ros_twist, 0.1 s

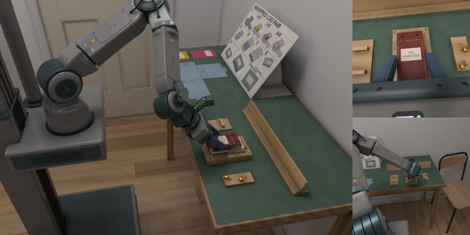R 533 -194 64, 72 -1 -70, -1 -100 -1, 55. Base. Camera 252 -886 715, 16 78 -61, 98 -20 0

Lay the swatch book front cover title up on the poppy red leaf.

twist: {linear: {x: 0.052, y: 0.002, z: -0.034}, angular: {x: 0.00, y: 0.00, z: 0.00}}
gripper: {position: 0.049}
cmd_vel: {linear: {x: 0.000, y: 0.000}, angular: {z: 0.00}}
